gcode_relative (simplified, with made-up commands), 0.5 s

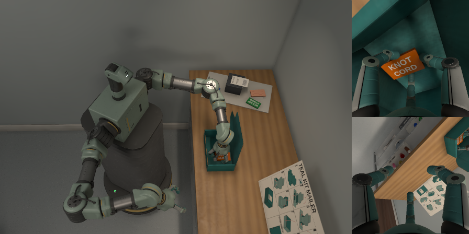R 495 -298 1061, 33 34 -88, 62 62 47, 81, tips 0 -49 146, 42 24 147, -42 24 147. L 572 118 870, 0 0 -100, -88 -47 0, 52, tips 0 30 145, 32 -15 146, -33 -16 146. Base. Camera 678 -665 2356, -26 51 -82, 89 45 0

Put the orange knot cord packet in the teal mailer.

T1 G91 G1 X0.0 Y0.0 Z0.0 A0.0 B0.0 C0.0 S81.7
T2 G91 G1 X0.0 Y0.0 Z0.0 A0.0 B0.0 C0.0 S62.9
T2 M100 (thumb) 0.0 14.5 2.8
T2 M100 (index) 23.1 -10.5 5.8
T2 M100 (middle) -23.4 -9.9 5.9
